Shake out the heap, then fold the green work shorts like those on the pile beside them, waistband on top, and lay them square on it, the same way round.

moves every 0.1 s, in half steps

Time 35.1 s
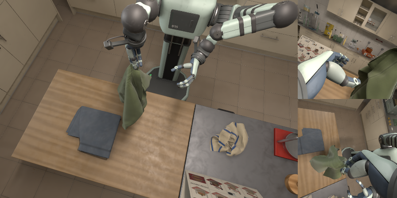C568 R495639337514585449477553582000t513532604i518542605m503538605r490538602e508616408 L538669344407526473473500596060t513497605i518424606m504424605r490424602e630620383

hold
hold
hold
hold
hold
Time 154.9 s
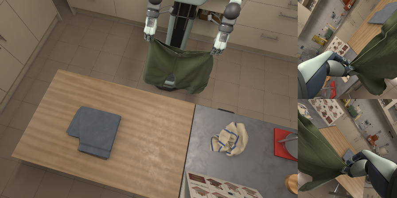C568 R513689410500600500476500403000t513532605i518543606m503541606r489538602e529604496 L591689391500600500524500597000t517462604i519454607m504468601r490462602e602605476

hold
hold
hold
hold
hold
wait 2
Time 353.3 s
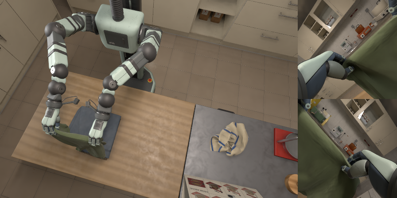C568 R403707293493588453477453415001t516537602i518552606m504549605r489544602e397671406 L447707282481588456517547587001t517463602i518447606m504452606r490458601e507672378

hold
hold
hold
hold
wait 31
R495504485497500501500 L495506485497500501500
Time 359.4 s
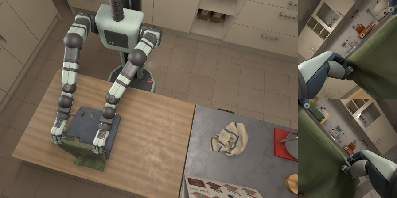C568 R401734287491583445477445420001t517537602i519553606m505549605r489544601e416679399 L445734277480583448516555582001t517463602i518447606m504452606r490458601e496679376

R506520532e487488506 L507520530
R505518531e484490504 L509518531
R505516531498500499500e486492503 L507516530
R505514531497500501500e493494503 L507514530497498501500
R506514529e496496502 L508514529
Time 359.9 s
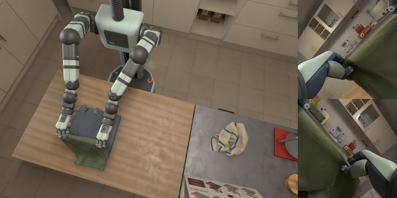C568 R403739295491582444477444421001t517537602i519553606m505549605r489544601e414675401 L446739284480582447515556581001t517463602i518447606m504452606r490458601e497676377

R507512527497502501500e489496503 L508514529
R507512527e485496502 L507512527497500501500
R506512529497500501500 L507510527
R506512529 L507512527497500501500
R506512529 L508512529
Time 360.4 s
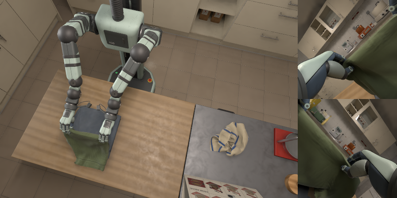C568 R405743302490581443478442422001t517537602i519553606m505549605r489544601e412672403 L448743291479581445515558580001t517463602i518447606m504452606r490458601e499674379

R504508524497502501500 L506508525
R502504515 L503502514
R501500505500500500500 L501500505
hold
R499498502
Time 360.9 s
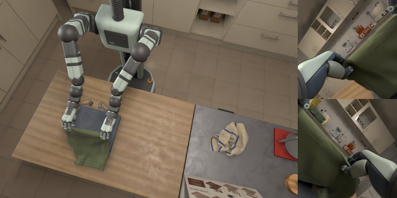C568 R405744304490581442478441422001t517537602i519553606m505549605r489544601e413672403 L449744294479581445515558580001t517463602i518447606m504452606r490458601e499673379

L501498503499500502500
hold
hold
hold
hold
R500498507500492504500 L503496507
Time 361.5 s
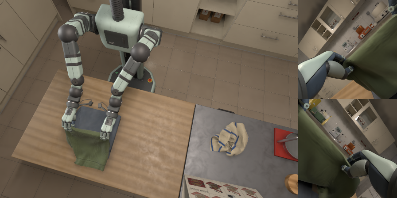C568 R405744304490581442479441422001t517537602i519553606m505549605r489544601e413672403 L449745294479580445515559580001t517463602i518447606m504452606r490458601e499673379

R502498513500484512500 L504496512
R502496515501482514500 L503496514497498501500
R504496516501480514500 L505498515
R504498516501480514500 L505500515
R504502516501482514500 L504502516499500502500
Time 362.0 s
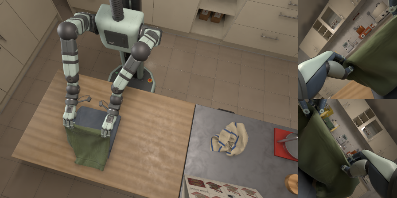C568 R406744308490580441501441420001t517537602i518553606m505549605r489543601e413669405 L450745297479580443514560579001t517463602i518447606m504452606r490458601e499672380

R504504516499490509500 L506506518
R506508518498496503500i498471485e488504497 L507510519497498501500
R506514520e479506496 L506512520
R504516521498500499500e484508495 L504514521497500501500
R505516519497502501500e492510493 L505514519
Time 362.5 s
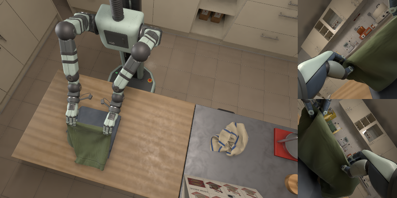C568 R407748313490579439505440421001t517538602i517553606m505549605r489543601e410669405 L451748302478578442514561578001t517463602i517447606m504452606r490458601e499672379

R506516520497502501500 L508516521497500501500
R508516521497500501500 L508516521
R505514519 L506514520497500501500
R502510513
R501502505 L501500505
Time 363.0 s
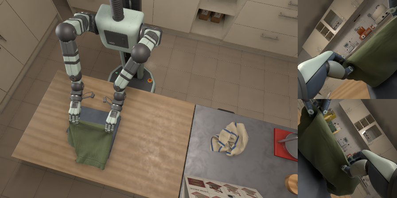C568 R409752316489578438505438421001t517538602i517553606m505549605r489543601e410670404 L452752305478577440514563577001t517463602i518447606m504452606r490458601e499674378

hold
L501498503
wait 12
R501498505 L502498504
R503506514498502499500 L504506512499498502500
R505514522496502500500 L505514522497498501500
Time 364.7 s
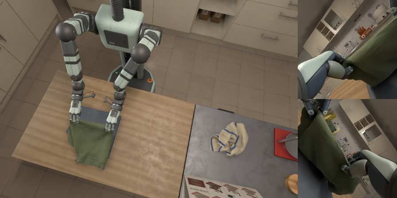C568 R409753318489577438505438422001t517538602i517553606m505549605r489543601e411671404 L453753307478577440513563576001t517463602i517447606m504452606r490458601e499674378

R506518525496502500500 L506520525497500501500
R509518524496502500500 L506520525497500501500
R507518523496502500500 L508518526497498501500
R506520525496502500500 L508518526497498501500
R506518525496502500500 L506518525497500501500
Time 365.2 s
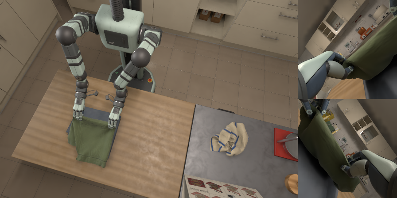C568 R411759324488575435503435424001t517538602i517553606m505549605r489543601e410674402 L455759313478575438512565575001t517463602i517447606m504452606r490458601e500678376

R506518525496502500500 L506520525497500501500
R505516522497504498500 L507518523497498501500
R505516522497504498500 L505516522497498501500
R504516521497504498500 L505514522
R505514522497504498500 L505514522497500501500
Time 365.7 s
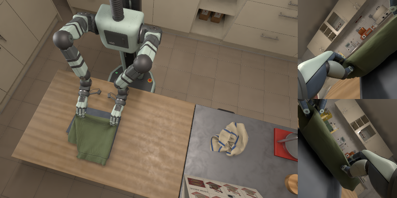C568 R412764329487573433500432426001t517538602i517553606m505549605r489543601e404678400 L456764318478574436511567573001t517463602i517447606m504452606r490458601e502685372

R505514522497504498500 L505514522
R505514522497504498500 L504516524497500501500
R505514519498504496500 L504516521
R505514519 L505514519497498501500
R503508514498502499500 L503506514
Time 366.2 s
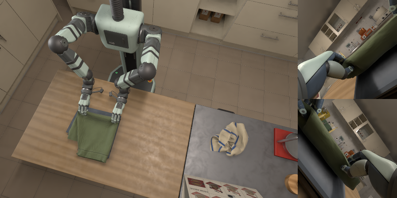C568 R414768334487572432496431428001t517538602i517553606m505549605r489543601e396685398 L457768323478572434511569572001t517463602i517447606m504452606r490458601e508696367

hold
hold
hold
hold
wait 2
R501502510 L502502513
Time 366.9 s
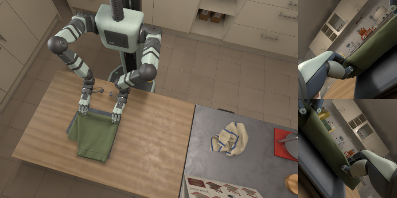C568 R414768334487572431496431428001t517538602i517553606m505549605r489543601e394687398 L457768323477572434511569572001t517463602i517447606m504452606r490458601e508697367

R502504515499504497500 L503506518
R506506518 L505508519500502500500
R504506516500504496500 L503506518
R503506518499504495500 L502506520498500499500
R504506516498504496500 L503506518
